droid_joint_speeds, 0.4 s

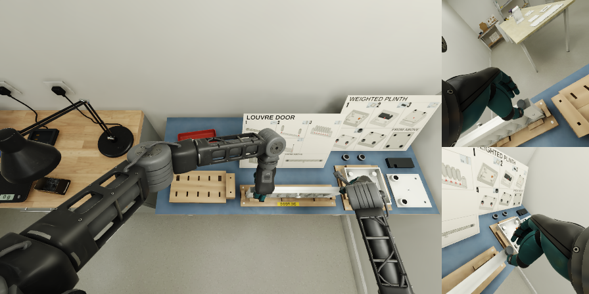R joints -1 38 -14 103 2 -77 71, 482 -415 990, 0 -1 -100, 67 -74 0, 32, tips 15 24 124, 24 69 125, 6 71 125, -10 42 61. L joints 54 0 -83 59 91 -88 -108, 391 -79 992, 0 1 -100, 96 27 1, 33, tips 14 -23 124, 23 -71 125, 7 -70 125, -10 -41 62. Torso joints 592. Base. Head 16 67. Camera 216 16 1732, 38 10 -92, 27 -96 0

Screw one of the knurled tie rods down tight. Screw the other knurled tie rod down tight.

[-0.09, 0.86, -0.26, -0.10, 1.37, 1.42, -1.61, 0.67, 0.000, 0.000, 0.000, 0.000, 0.001, 0.003, 0.000, 0.000, 0.000, 0.000, -0.002, 0.008, -0.30, 0.63, 0.17, 0.90, -0.39, 1.03, 1.80, 0.66, 0.002, -0.002, 0.000, 0.000, 0.000, 0.000, 0.000, 0.000, 0.000, 0.000, 0.001, 0.003, 0.002, 0.000, 0.000, 0.000, 0.00, 0.00]
